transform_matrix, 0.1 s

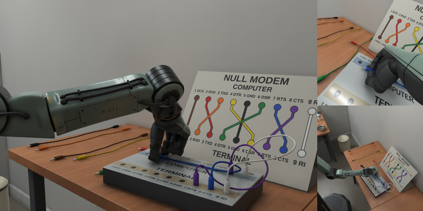R 324 -535 42, 18 22 -96, 76 -65 0, 0, tips 23 48 127, 24 71 129, 8 52 82, -13 49 73. Base. Camera -465 -399 326, 97 -17 -17, -17 -99 0
matrix: 0.619 0.764 0.182 0.324 0.733 -0.646 0.215 -0.535 0.282 0.000 -0.959 0.042; gripper: 0.000; thumb: 0.023 0.048 0.127; index: 0.024 0.071 0.129; middle: 0.008 0.052 0.082; ring: -0.013 0.049 0.073
base: 0.000 0.000 0.000

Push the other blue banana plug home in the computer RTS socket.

matrix: 0.619 0.764 0.182 0.324 0.732 -0.645 0.217 -0.534 0.283 -0.001 -0.959 0.041; thumb: 0.025 0.062 0.119; index: 0.027 0.059 0.122; middle: 0.008 0.052 0.080; ring: -0.013 0.049 0.071
